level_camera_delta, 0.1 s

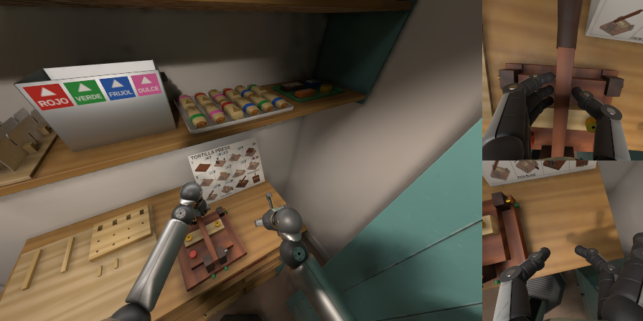R 111 638 353, -11 85 51, 95 -6 32, 39, tips 0 -30 145, 23 102 129, 0 28 147, -23 102 129. L -202 694 397, -11 98 17, 87 1 49, 28, tips 0 24 145, 23 -22 147, 0 -22 147, -23 -22 147. Base. Head 0 41. Camera 811, 0 66 75, 100 0 0

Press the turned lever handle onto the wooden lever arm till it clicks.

R500500500500500500499t500500500i500499501m500500500r500500500 L500489499500500500511t500507500i500493500m500493500r500493500 B500500500
